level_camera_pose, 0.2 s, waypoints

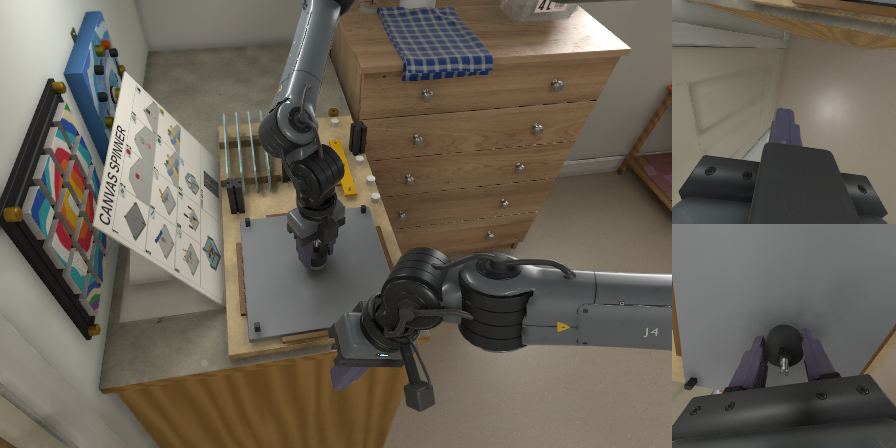R -11 703 555, 0 100 0, 80 0 60, 43. L 31 607 267, -37 93 -7, 91 37 18, 0. Base. Camera 1572, 3 74 67, 100 -4 0
R497676389500600500580500560043 L508652317463593493591537518000 B500500500

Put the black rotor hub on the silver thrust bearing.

R497676389500600500580500560056
